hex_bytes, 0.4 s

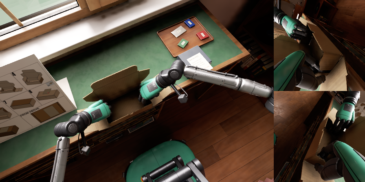R 25 671 220, -2 100 5, -93 0 -37, 0, tips 17 44 121, 22 55 122, 8 57 120, -9 30 86, -19 35 80. L -182 669 166, -16 90 41, -93 1 -38, 0, tips 16 -36 124, 26 -48 125, 6 -50 125, -10 -43 56, -22 -42 51. Base. Camera 1476, -4 93 36, 100 5 0

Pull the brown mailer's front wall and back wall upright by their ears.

800800800800800800FEC80080080080080080080080080080084E87E7F281B84E800800800800800800FFF8008008008027FB800800800800800800800800800800800800800
